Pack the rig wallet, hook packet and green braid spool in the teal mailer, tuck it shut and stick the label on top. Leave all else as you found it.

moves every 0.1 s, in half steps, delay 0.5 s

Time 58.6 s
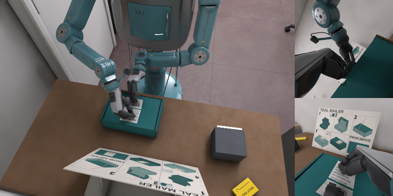C559 R480698351556582487478500402000t515548622i522552626m505538618e409663435 L482697368505551414520584551000t516461624i521446625m505447625e558687426

Ri496487494 L499500502515500496500t498513502
R494518498 L500496500527500492500t498513502
R493518496t503513494 L500494500534500492500t497513502
Ri500483493 L502494501534500492500
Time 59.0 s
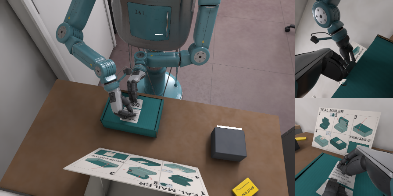C559 R480699351556582487478500402000t515549621i524548625m505538617e409663435 L482697368505551414520584551011t516464623i521438625m505438625e558687426

R492520494 L502498511529500493500t496510502e495498497
R492520494 L504500519523500494500
R491520496 L505500528521502495500
L506502526518502495500
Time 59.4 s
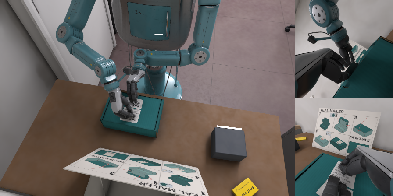C559 R481698351557581487478499402000t514549621i519553626m505538618e409663435 L482696368507561421522576561017t517469623i521438625m504437625e558687426

R492520494 L506504523t499504501
Ri502482492 L506504526504498498500t500503501
L505504518t501500501
Lt502495500
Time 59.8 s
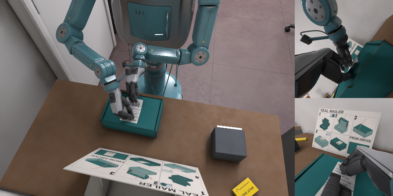C559 R480698350557581487478499402000t513548622i517553626m505538618e409663435 L483696371509574434525562574021t513474624i521438625m504437625e557687426

Lt502492499
Ri496487494
Lt501496499
hold
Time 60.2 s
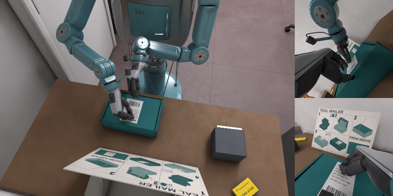C559 R480698349557581487478499402000t514548621i521552626m505538618e409663434 L484696377511578439526557578025t513477625i521438625m504437625e558688428

Ri498484493 L498502496
L496502495
hold
hold
